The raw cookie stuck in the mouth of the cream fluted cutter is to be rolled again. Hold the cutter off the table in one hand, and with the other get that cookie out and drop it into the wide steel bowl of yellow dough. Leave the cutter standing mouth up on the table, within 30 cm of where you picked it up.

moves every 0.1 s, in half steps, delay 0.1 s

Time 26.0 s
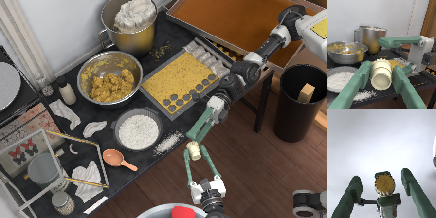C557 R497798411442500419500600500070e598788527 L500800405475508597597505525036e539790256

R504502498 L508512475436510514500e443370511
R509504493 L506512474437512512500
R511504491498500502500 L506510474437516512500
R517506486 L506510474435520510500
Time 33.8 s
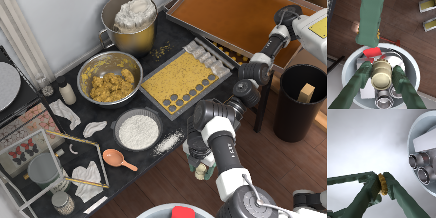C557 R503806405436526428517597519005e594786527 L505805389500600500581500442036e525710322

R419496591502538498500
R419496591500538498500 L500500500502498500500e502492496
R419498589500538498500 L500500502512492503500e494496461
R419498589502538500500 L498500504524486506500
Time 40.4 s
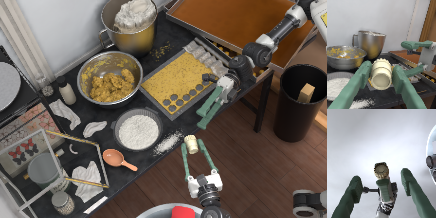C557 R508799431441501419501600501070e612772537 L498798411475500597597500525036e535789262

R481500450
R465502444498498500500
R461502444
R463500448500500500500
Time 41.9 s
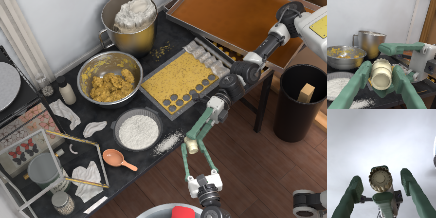C557 R497798411442500419500600500065e596785528 L498798411475500597597500525036e535789262

hold
hold
hold
hold
R500500500500500500493 L500500500500500500533
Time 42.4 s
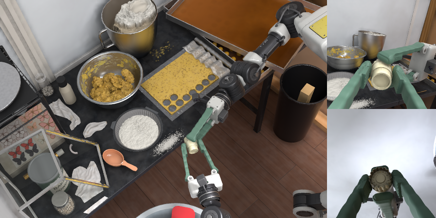C557 R497798411442500419500600500036e596785528 L498798411475500597597500525036e535789262

hold
hold
hold
hold
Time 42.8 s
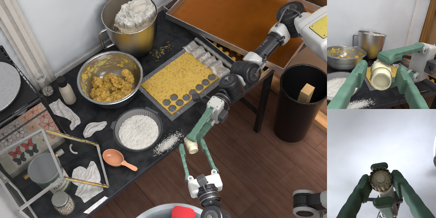C557 R497798411442500419500600500036e596785528 L498798411475500597597500525058e535789262

hold
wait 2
L500500496
L503500490
L509500471
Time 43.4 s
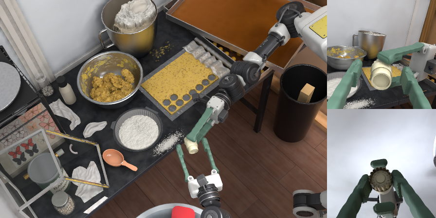C557 R497798411442500419500600500036e596785528 L498798411475500597597500525070e535789262

L516500441
R502502502502500500500 L522498418
R503504508506502503500 L525500402e549474412
R509510527512506505500 L525500406e550470418
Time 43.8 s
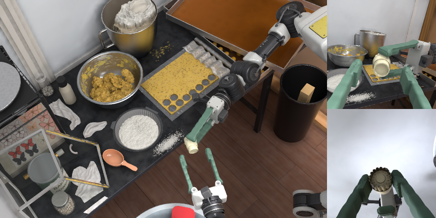C557 R497799412442500419500600500036e596785529 L501798399475500597597500525070e540787251

R519522552523512508500 L521500428e542476438
R531532575537516514500 L514500457
R537538594547518514500 L506500480
R539542602551516515500
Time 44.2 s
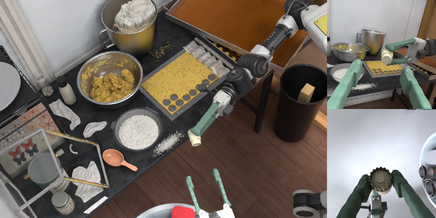C557 R501803423435510425494598518036e605778534 L505798383475500597597500525070e549782237

R538542604553514513500
R540542604553514511500
R542542604555512509500 L500500500
R540542604556510507500
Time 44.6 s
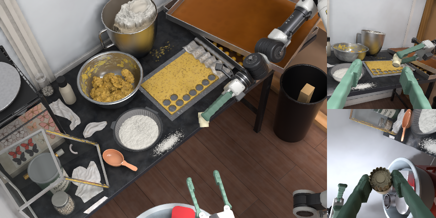C557 R510812445425530442489582556036e621762540 L505798382475500597597500525070e550782236

R540544606556508505500
R540544606558506501500
R540540606558504499500
R542542606557502497500e536452497
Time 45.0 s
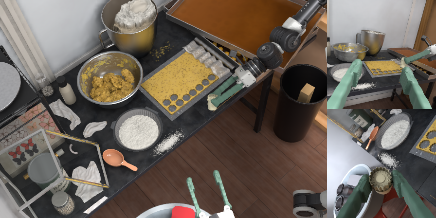C557 R520822469420548464491550586036e632747542 L505798382475500597597500525070e550782236

R542542606555500493500e535462495
R541538600549500493500e527466494
R538536590539500494500
R528534569525500494500
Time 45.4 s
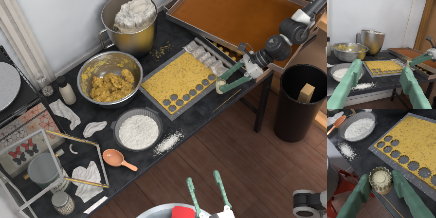C557 R529831492422561487492512599036e639737541 L505798382475500597597500525070e550782236

R516534542510500497500
R508538521
R503542506
R500546500
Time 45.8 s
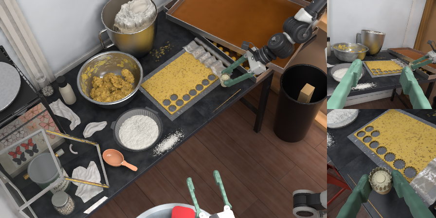C557 R533839503424564493492501600036e640737540 L505798382475500597597500525070e550782236

R500544500
R500538500
R500526500
R500514498
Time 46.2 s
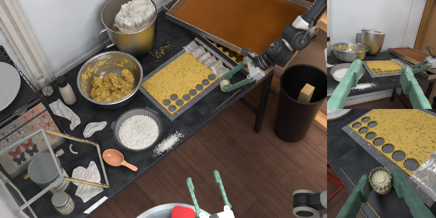C557 R533848503424564493492501600036e636744541 L505798382475500597597500525070e550782236

hold
hold
hold
R500502500500500500540
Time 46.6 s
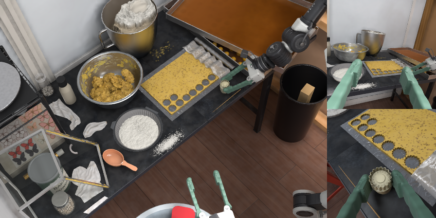C557 R534850503424564494492501600036e635745541 L505798382475500597597500525070e550782236

R500502500502500500540
R500500500500500500540
R500498500500500500534
hold
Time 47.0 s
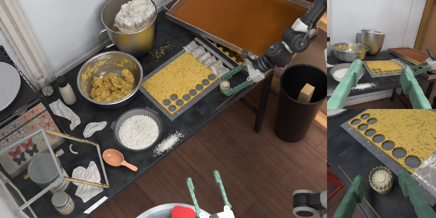C557 R534850503424564494492500600066e635745542 L505798382475500597597500525070e550782236

hold
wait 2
R500498500
R500490500
R504472500500500496500
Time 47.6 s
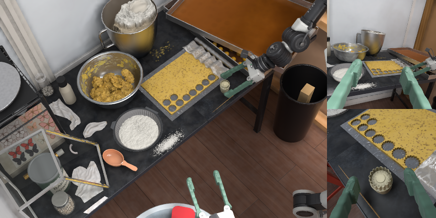C557 R534849503424564494492500600080e635745541 L505798382475500597597500525070e550782236

R510444501501500488500
R512428499500500482500
R512430499500500478500
R510436501502500476500
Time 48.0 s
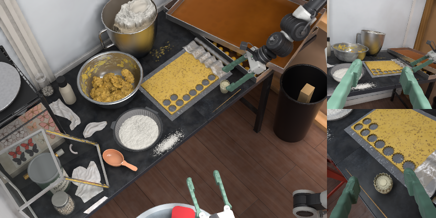C557 R536837503430571494492500600080e640735540 L505798382475500597597500525070e550782236

R510438501502500476500e516478496
R512440501502500474500
R512438503502500474500
R512444503500500476500
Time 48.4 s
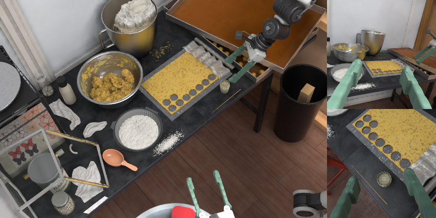C557 R538823503444583496492500600080e643729539 L505798382475500597597500525070e550782236

R508462501500500482500
R504480500501500490500
hold
L500500500
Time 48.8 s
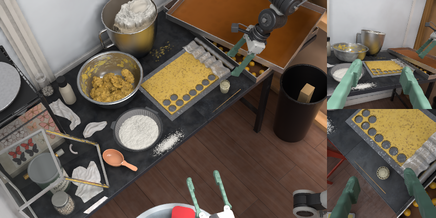C557 R540816504453588496492500600080e640730540 L505798382475500597597500525070e550782236

hold
hold
hold
hold
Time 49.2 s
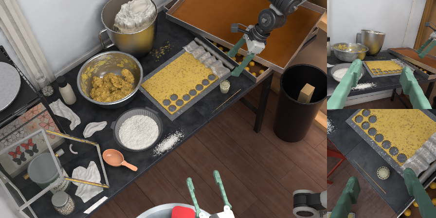C557 R540816503453588496492500600080e640731540 L505798382475500597597500525070e550782236

hold
hold
hold
hold
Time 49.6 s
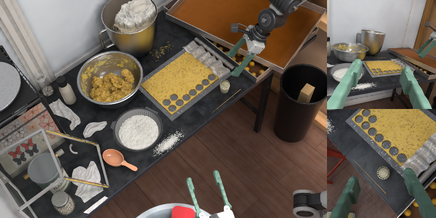C557 R540816503453588496492500600080e640731540 L505798382475500597597500525070e550782236

done
